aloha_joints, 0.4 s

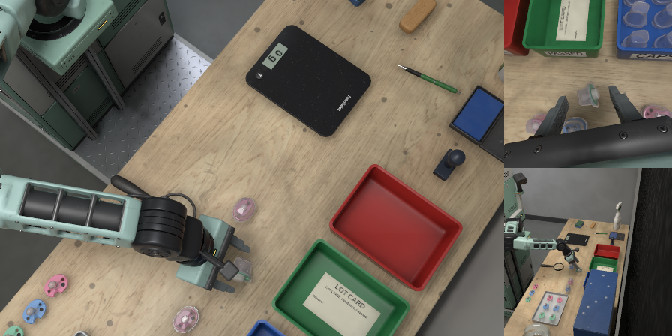R joints 70 74 80 102 94 -47 18, 799 -293 78, 49 14 -86, 28 -96 0, 66. Torso joints 721. Camera 877 -350 1102, -16 21 -97, 80 60 0
[1.222, 1.294, 1.392, 1.787, 1.648, -0.823, 0.307, 0.60, 0.721]

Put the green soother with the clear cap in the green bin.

[1.183, 1.352, 1.327, 1.762, 1.601, -0.786, 0.291, 0.60, 0.721]
